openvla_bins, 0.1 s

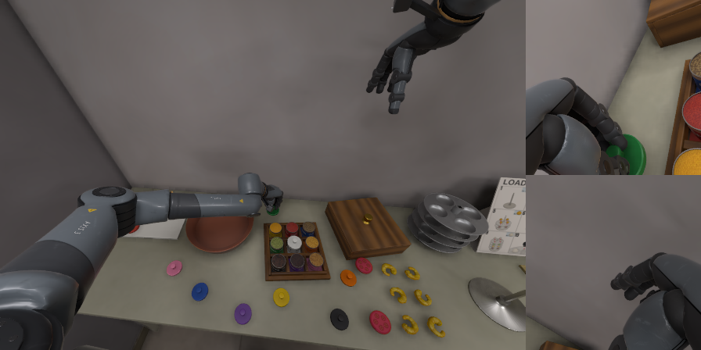R 259 -169 403, 0 74 67, 14 -66 73, 96, tips 17 -13 122, 29 106 123, 6 107 125, -18 107 121. L 43 134 783, 0 74 68, -70 48 -52, 6, tips 16 -35 123, 24 -57 125, 6 -58 124, -13 -41 58. Base. Camera 724, 0 -74 -67

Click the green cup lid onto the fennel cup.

128 128 128 128 128 128 255 128 128 128 128 128 128 128 128 128 128 128 128 129 139 113 128 128 128 0 128 128 128 128 128 128 128 128 128 128 128 128 128 128 128
